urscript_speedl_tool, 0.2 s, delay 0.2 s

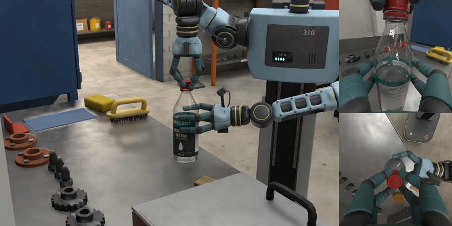R 49 373 1266, 0 100 0, 100 0 -6, 10, tips 22 -13 133, 19 13 129, -19 13 136, -19 -9 129. L 47 487 1267, -98 11 16, 17 1 99, 63, tips 18 36 130, 19 -43 131, -19 -45 132, -19 34 131. Camera 1497, 0 35 94, 100 0 0

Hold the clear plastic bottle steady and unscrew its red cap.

speedl(in_tool([0.001, -0.003, 0.000, 0.00, 0.00, -0.86]), a=5) # right
rq_move(255) # right
set_thumb([0.000, 0.000, 0.000]) # right
set_index([0.000, 0.000, 0.000]) # right
set_middle([0.000, 0.000, 0.000]) # right
set_ring([0.000, 0.006, -0.002]) # right
speedl(in_tool([0.000, 0.000, 0.000, 0.00, 0.00, 0.00]), a=5) # left
rq_move(145) # left
set_thumb([0.000, 0.000, 0.000]) # left
set_index([0.000, 0.000, 0.000]) # left
set_middle([0.000, 0.000, 0.000]) # left
set_ring([0.000, 0.000, 0.000]) # left
